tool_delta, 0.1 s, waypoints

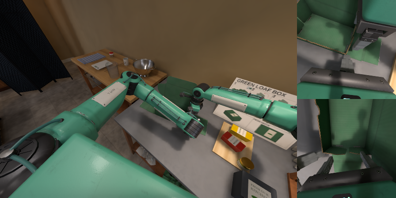R 290 566 416, -1 100 -2, 29 2 96, 89. L 243 584 341, 19 81 55, 94 0 -33, 0. Base. Head 24 45. Camera 647, 0 71 71, 100 0 0

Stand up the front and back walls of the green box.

R498498511499500501490 L500501501500499500500 B500500500
